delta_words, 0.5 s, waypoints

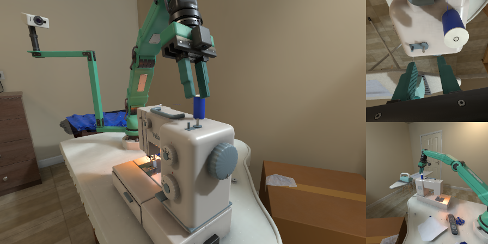R 28 39 363, 16 93 -33, 74 11 66, 32. Camera 1148, 0 27 96, 100 0 0

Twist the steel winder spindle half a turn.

R left 1 down 46 near 14 tipaway 6 cw 1 tipleft 2 close 20
